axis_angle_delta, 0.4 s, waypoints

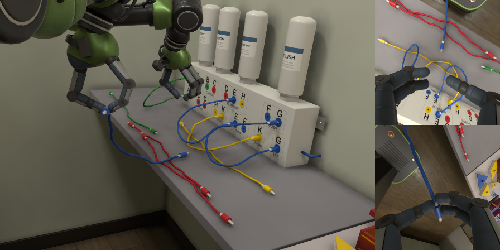R 164 -129 223, 19 -31 -93, 82 -47 33, 3, tips 0 -13 129, 12 4 131, -12 11 131. L 438 103 168, 26 -10 -96, -34 92 -19, 26, tips 0 22 129, 12 -21 130, -12 -21 130. Base. Camera -19 -741 436, 46 82 -34, 88 -46 9

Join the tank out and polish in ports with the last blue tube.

right position: 0.1 0.0 0.0; gripper: 0.0; thumb: 0.0 0.6 -0.3; index: 0.0 -0.5 -0.3; middle: 0.0 -0.4 -0.2
left position: -0.8 -2.1 -12.7; rotation: 0.63 0.68 -0.37 11.1; gripper: 2.5; thumb: 0.0 0.0 0.0; index: 0.0 0.0 0.0; middle: 0.0 0.0 0.0
base: 0.0 0.0 0.0
